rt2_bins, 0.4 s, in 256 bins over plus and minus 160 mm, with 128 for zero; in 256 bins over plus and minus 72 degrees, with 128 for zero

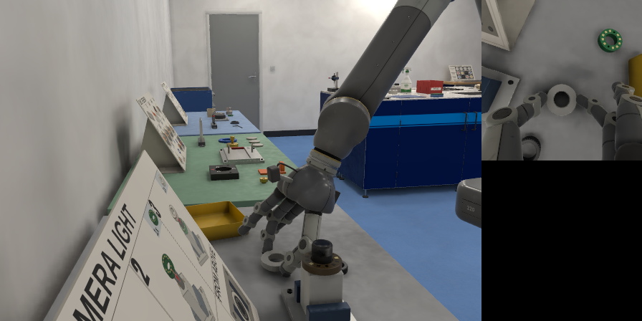R 583 -73 28, 45 -3 -89, 7 -99 8, 52, tips 0 -39 176, 30 99 175, 0 37 178, -30 107 171. Base. Camera 865 568 376, -30 -92 -23, -95 32 -2

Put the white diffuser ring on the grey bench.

0 128 128 127 128 128 128 161 128 118 130 128 128 128 128 143 131 128 128 128 128 128 128
